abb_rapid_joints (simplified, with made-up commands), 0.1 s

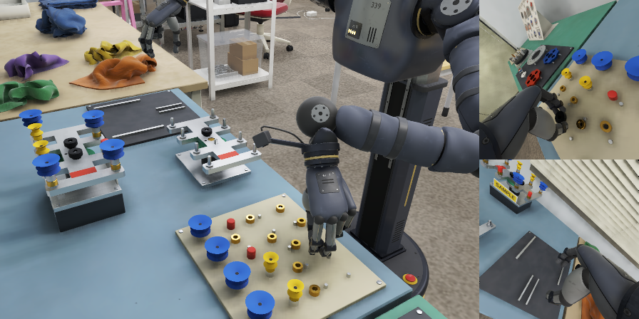R joints 120 73 -118 112 -107 59 -135, 537 -348 186, 0 0 -100, 100 1 0, 59, tips 15 10 125, 24 83 126, 6 84 126, -10 40 66, -21 39 60. L joints 42 47 -45 102 24 -110 98, 535 367 32, 0 0 -100, -36 -93 0, 18, tips 14 -28 125, 24 -60 126, 6 -63 125, -10 -41 59, -21 -40 53. Torso joints 651. Base. Camera 934 791 547, -42 -74 -52, -87 49 1
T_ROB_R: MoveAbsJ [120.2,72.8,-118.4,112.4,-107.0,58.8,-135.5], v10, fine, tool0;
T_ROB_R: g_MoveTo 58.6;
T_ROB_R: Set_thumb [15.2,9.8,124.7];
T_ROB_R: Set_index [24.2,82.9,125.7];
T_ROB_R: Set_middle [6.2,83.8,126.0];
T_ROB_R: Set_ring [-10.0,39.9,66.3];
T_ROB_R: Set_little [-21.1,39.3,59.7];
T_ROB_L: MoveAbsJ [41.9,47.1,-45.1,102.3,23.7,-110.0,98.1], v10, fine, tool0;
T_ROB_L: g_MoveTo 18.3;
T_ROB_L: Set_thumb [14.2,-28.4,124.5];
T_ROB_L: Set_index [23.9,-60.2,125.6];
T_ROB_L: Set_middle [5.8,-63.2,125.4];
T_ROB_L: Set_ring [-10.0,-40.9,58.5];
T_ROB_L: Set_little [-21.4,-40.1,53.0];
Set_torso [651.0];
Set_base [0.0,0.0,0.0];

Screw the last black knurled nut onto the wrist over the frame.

T_ROB_R: MoveAbsJ [120.2,72.8,-118.4,112.4,-107.0,58.7,-135.5], v10, fine, tool0;
T_ROB_R: g_MoveTo 58.7;
T_ROB_R: Set_thumb [15.3,9.2,124.6];
T_ROB_R: Set_index [24.2,83.1,125.7];
T_ROB_R: Set_middle [6.1,84.0,126.0];
T_ROB_R: Set_ring [-10.0,40.0,66.3];
T_ROB_R: Set_little [-20.9,39.5,59.8];
T_ROB_L: MoveAbsJ [44.1,44.0,-46.8,105.3,23.1,-112.1,95.4], v300, fine, tool0;
T_ROB_L: g_MoveTo 3.1;
T_ROB_L: Set_thumb [15.0,-39.5,122.1];
T_ROB_L: Set_index [22.8,-55.0,123.9];
T_ROB_L: Set_middle [5.7,-57.9,123.5];
T_ROB_L: Set_ring [-10.1,-41.5,57.5];
T_ROB_L: Set_little [-21.3,-40.9,51.6];
